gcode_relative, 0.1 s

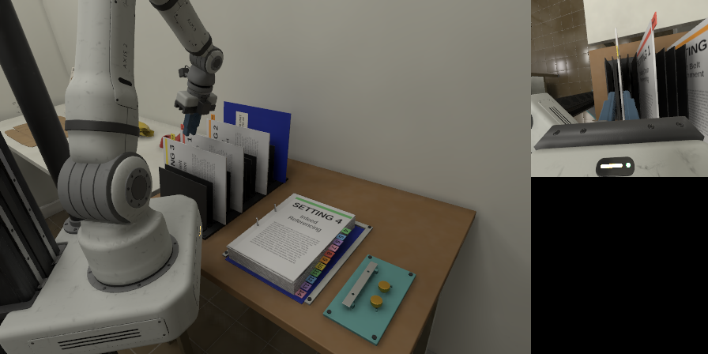R 150 453 255, -38 11 -92, 72 66 -22, 14. Base. Camera 275 -510 609, 8 87 -49, 99 -14 -8

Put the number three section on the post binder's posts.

G91 G1 X-1.3 Y-0.9 Z-9.9
